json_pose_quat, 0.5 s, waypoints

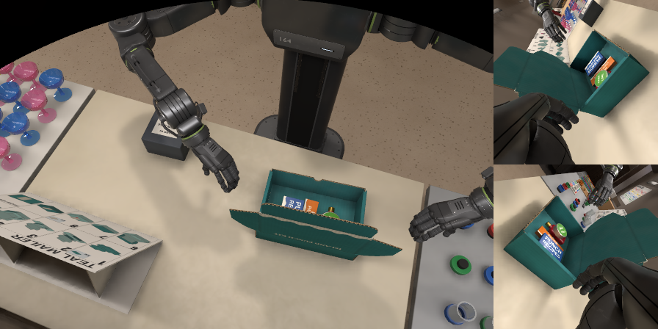R 540 -98 143, 28 4 -96, 15 99 8, 61, tips 13 3 104, 18 76 105, 3 76 105, -11 77 102, -23 78 91. L 517 393 152, 32 -1 -95, -26 96 -9, 62, tips 13 -3 104, 18 -77 105, 3 -77 105, -10 -77 102, -23 -78 91. Base. Camera 900 115 942, -45 -18 -87, -33 94 -2
{"right": {"position": [0.540, -0.098, 0.143], "rotation": [0.137, 0.080, 0.987, 0.030], "gripper": 0.061, "thumb": [0.013, 0.003, 0.104], "index": [0.018, 0.076, 0.105], "middle": [0.003, 0.076, 0.105], "ring": [-0.011, 0.077, 0.102], "little": [-0.023, 0.078, 0.091]}, "left": {"position": [0.517, 0.393, 0.152], "rotation": [0.159, -0.138, 0.977, -0.025], "gripper": 0.062, "thumb": [0.013, -0.003, 0.104], "index": [0.018, -0.077, 0.105], "middle": [0.003, -0.077, 0.105], "ring": [-0.010, -0.077, 0.102], "little": [-0.023, -0.078, 0.091]}, "base": [0.000, 0.000, 0.000]}

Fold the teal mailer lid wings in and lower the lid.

{"right": {"position": [0.540, -0.100, 0.143], "rotation": [0.136, 0.081, 0.987, 0.031], "gripper": 0.060, "thumb": [0.013, 0.002, 0.104], "middle": [0.003, 0.075, 0.105], "little": [-0.023, 0.077, 0.091]}, "left": {"position": [0.517, 0.391, 0.153], "rotation": [0.159, -0.138, 0.977, -0.023], "thumb": [0.012, -0.003, 0.105], "ring": [-0.011, -0.077, 0.102], "little": [-0.023, -0.078, 0.090]}, "base": [-0.029, 0.037, -0.084]}
